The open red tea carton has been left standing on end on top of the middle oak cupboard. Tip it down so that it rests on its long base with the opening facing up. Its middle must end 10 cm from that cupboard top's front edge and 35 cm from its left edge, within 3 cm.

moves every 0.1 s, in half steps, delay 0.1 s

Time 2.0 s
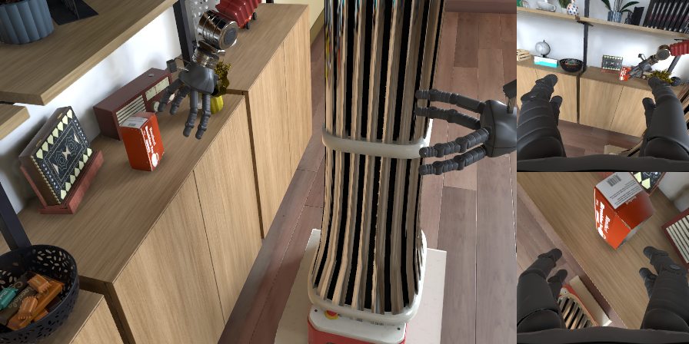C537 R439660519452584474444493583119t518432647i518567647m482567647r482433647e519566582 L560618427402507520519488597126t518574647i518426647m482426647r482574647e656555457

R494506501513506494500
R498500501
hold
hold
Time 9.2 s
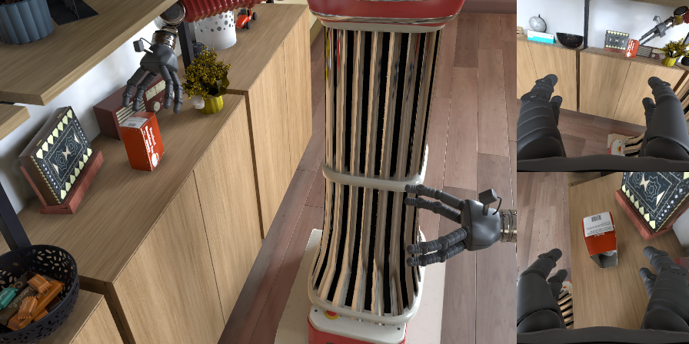C537 R422652527477570432412515546119t518432647i518567647m482567647r482433647e509603603 L560671427402507520519488597126t518574647i518426647m482426647r482574647e656606455

R499500498501500502500t500503500i500499500m500499500r500501500
R496510490501496506500t500506500i500495500m500495500r500505500
R493522481503490512500t500509500i500492500m500492500r500508500
R485534465505486516500t500510500i500490500m500490500r500510500
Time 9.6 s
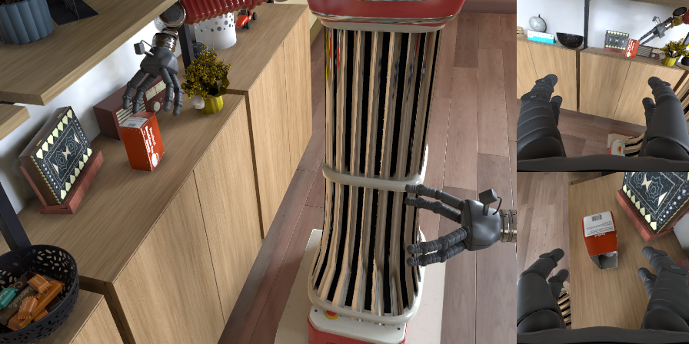C537 R422654526476570432411512544111t518437647i518564647m482564647r482436647e509604603 L560671427402507520519488597126t518574647i518426647m482426647r482574647e656606455

R480536453507486515500t500508500i500490500m500490500r500510500
R479528452507488512500t500506500i500490500m500490500r500510500
R484518458505490508500t500505500i500496500m500496500r500504500
R488508470502494503500t500501500
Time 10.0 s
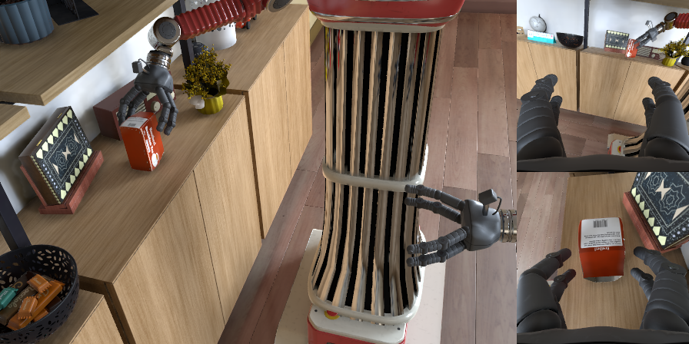C537 R418661516476570433406501535088t518447647i518552647m482552647r482448647e503609598 L560671427402507520519488597126t518574647i518426647m482426647r482574647e656606455

R493504481501496502500t500504501i500486500m500486500r500514500
Rt500497500i500499500m500499500r500501500
R501498497t500500499i500501500m500501500r500499500
Rt500501499
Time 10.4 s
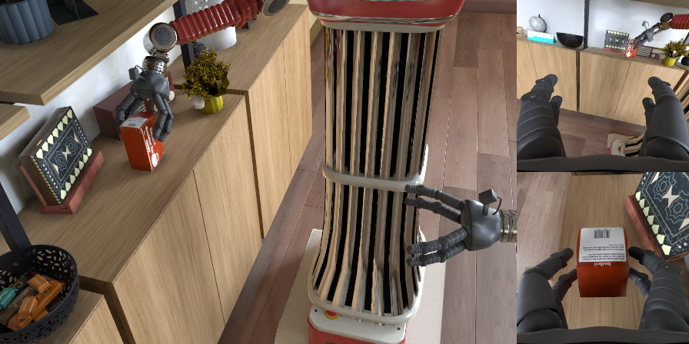C537 R416662513477571433405499532082t518448647i518546647m482546647r482454647e499610595 L560671427402507520519488597126t518574647i518426647m482426647r482574647e656606455

hold
Rt500502500i500499499m500499499r500501499
Rt500505501i500496500m500496500r500504500
Rt500506501i500496500m500496500r500504500
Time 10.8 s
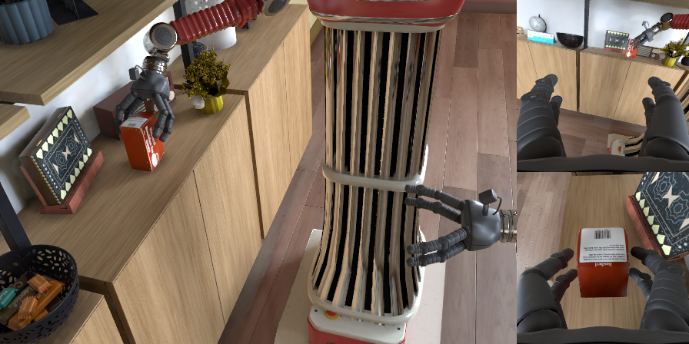C537 R416662513477571433405499533081t518451646i518548647m482548647r482452647e499610595 L560671427402507520519488597126t518574647i518426647m482426647r482574647e656606455

Rt500504500i500495500m500495500r500505500
Ri500495500m500495500r500505500
Rt500501500i500495500m500495500r500505500
Rt500504500i500495500m500495500r500505500
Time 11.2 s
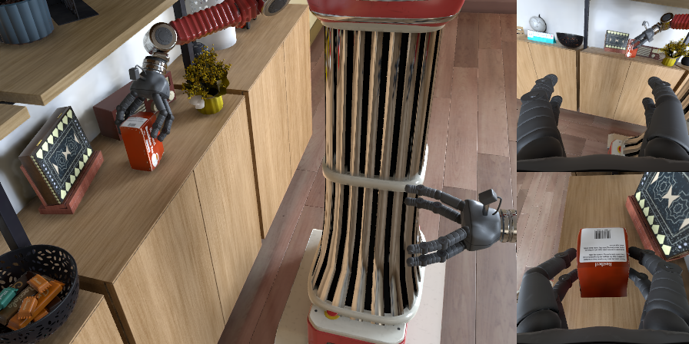C537 R416662513477571433405499533071t518456647i518543647m482543647r482457647e499610595 L560671427402507520519488597126t518574647i518426647m482426647r482574647e656606455

Rt500505500i500495500m500495500r500505500
Rt500505500i500495500m500495500r500505500
Rt500505500i500495500m500495500r500505500
Rt500505500i500495500m500495500r500501500
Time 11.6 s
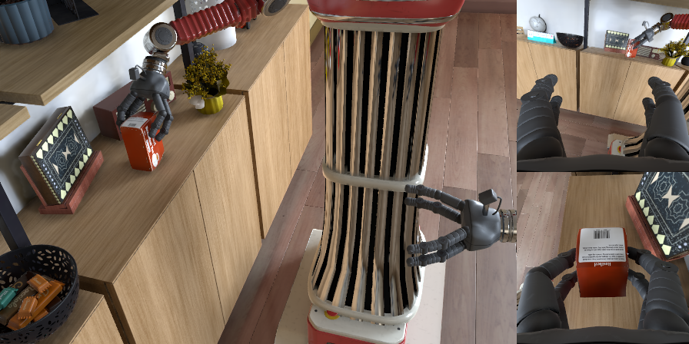C537 R416662513477571433405499533060t518461647i518538647m482538647r482462647e499610595 L560671427402507520519488597126t518574647i518426647m482426647r482574647e656606455

Rt500501500i500500499m500500499
Rt500503499i500495499m500495499r500506499
Rt500506499i500490499m500491499r500511499
Ri500490499
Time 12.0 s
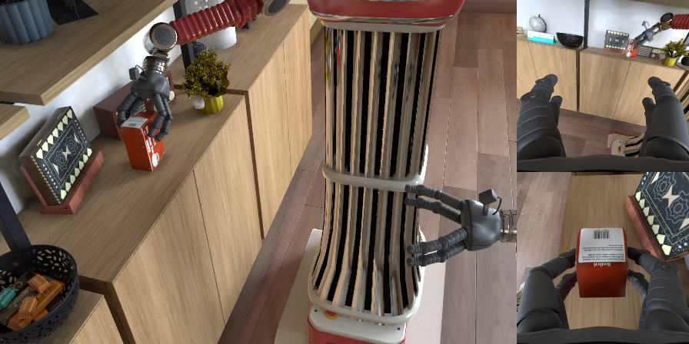C537 R416662513477571433405499533058t518463646i518537646m482537646r482463647e499610595 L560671427402507520519488597126t518574647i518426647m482426647r482574647e656606455

Rm500491499r500509499
hold
hold
R503492498503498505500
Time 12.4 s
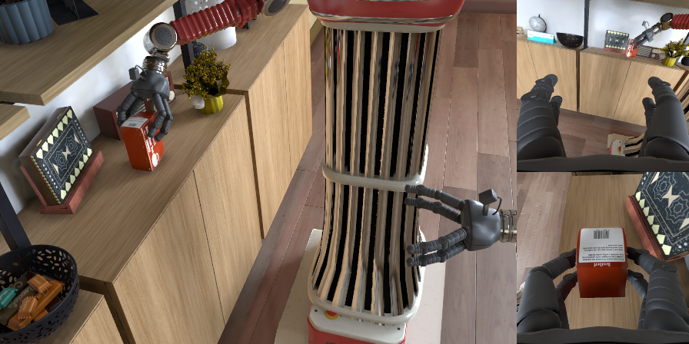C537 R416662513477571433405499533056t518464646i518536647m482536647r482464647e499610595 L560671427402507520519488597126t518574647i518426647m482426647r482574647e656606455

R506486494506494513500
R508478490511490521500
R510474489515488528500
R513474490516484530500
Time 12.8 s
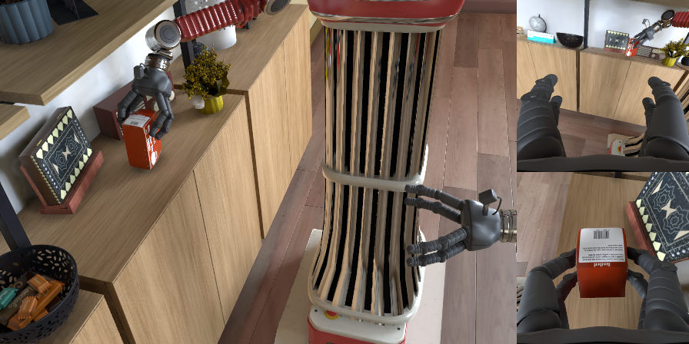C537 R417659511472572436405487527056t518464646i518536647m482536647r482464647e501610596 L560671427402507520519488597126t518574647i518426647m482426647r482574647e656606455

R512478493517484527500
R507484493517484527500
R506490494519484526500
R508494495520482525500
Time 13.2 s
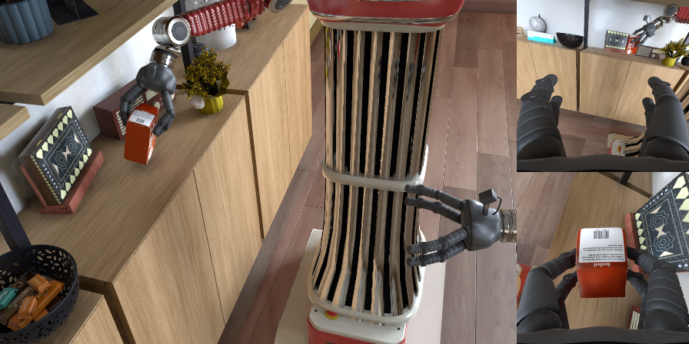C537 R419656509464573442408464513056t518464646i518536647m482536647r482464647e503609597 L560671427402507520519488597126t518574647i518426647m482426647r482574647e656606455

R508496495522482524500
R507500496522484524500
R506500494522484524500
R506502494523484521500
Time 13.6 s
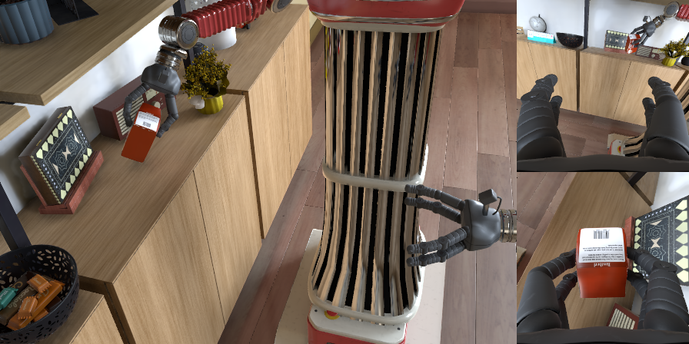C537 R421656509457575449415447494056t518464646i518536647m482536647r482464647e503609597 L560671427402507520519488597126t518574647i518426647m482426647r482574647e656606455

R506502494524484520500
R507504496524482520500
R504504495524482520500
R504504495526484519500
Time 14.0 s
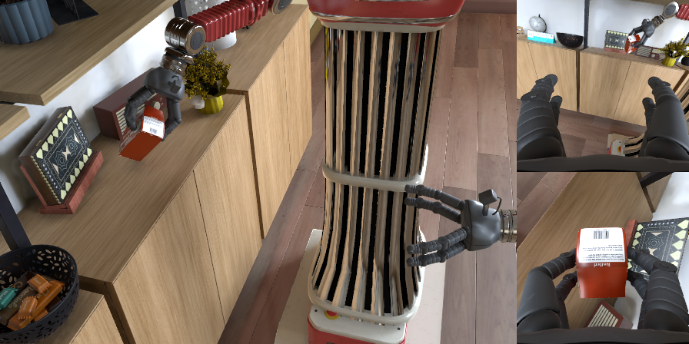C537 R422657508451576457427438473056t518464646i518536647m482536647r482464647e503610596 L560671427402507520519488597126t518574647i518426647m482426647r482574647e656606455

R506506494526484519500
R506508494528484518500
R506508494529484517500
R504508495529484517500
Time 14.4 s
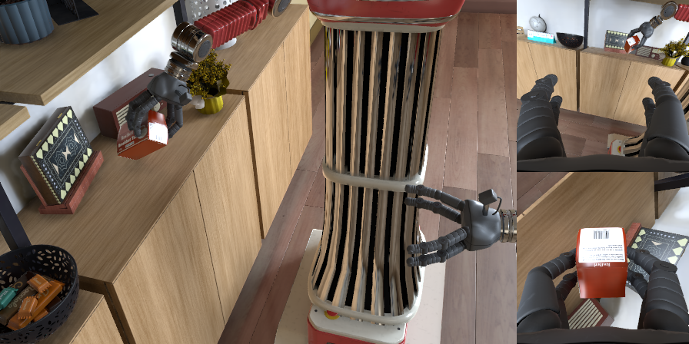C537 R422659507445577466440436452056t518464646i518536647m482536647r482464647e501611595 L560671427402507520519488597126t518574647i518426647m482426647r482574647e656606455

R504510495528486515500
R506510494530486514500
R507512496532484513500
R507512496531484512500
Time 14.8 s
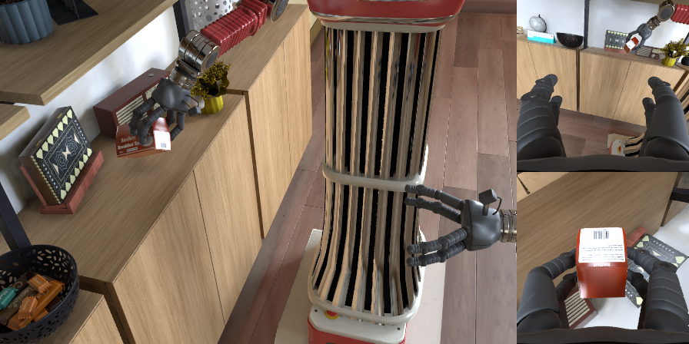C537 R423662506440577477454443432056t518464646i518536647m482536647r482464647e498613592 L560671427402507520519488597126t518574647i518426647m482426647r482574647e656606455

R506512494530486510500
R506512494530486510500
R506512494531484509500
R505514497534484509500
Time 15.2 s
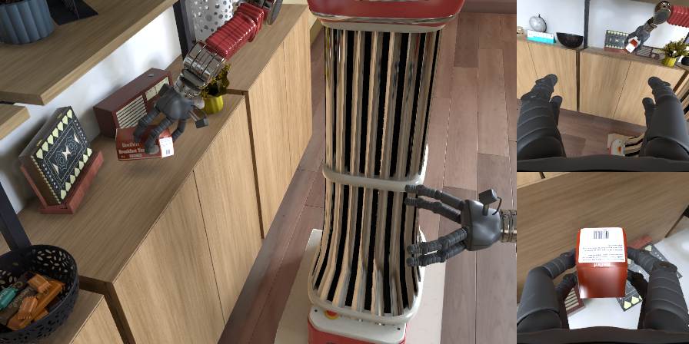C537 R424665505436576487466457416056t518464646i518536647m482536647r482464647e494615588 L560671427402507520519488597126t518574647i518426647m482426647r482574647e656606455

R505514497531486509500
R507516496532486506500
R507518496532486506500
R507522496534486505500
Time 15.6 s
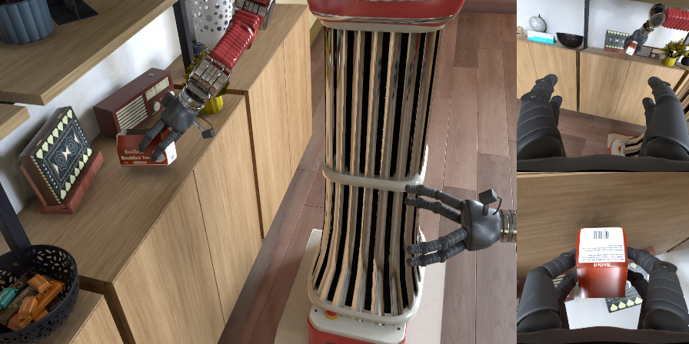C537 R425669504432574498478478405056t518464646i518536647m482536647r482464647e489617584 L560671427402507520519488597126t518574647i518426647m482426647r482574647e656606455

R507520496531486504500e474506476
R505514497523488502500
R503508501515492502500
hold
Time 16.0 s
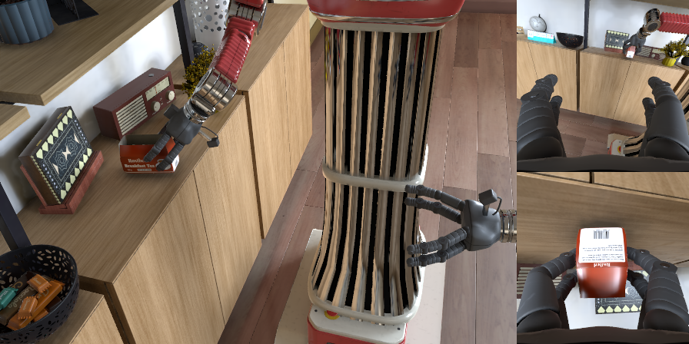C537 R426673504430571507488497401056t518464646i518536647m482536647r482464647e484618579 L560671427402507520519488597126t518574647i518426647m482426647r482574647e656606455

R500498500503500501500
hold
hold
hold
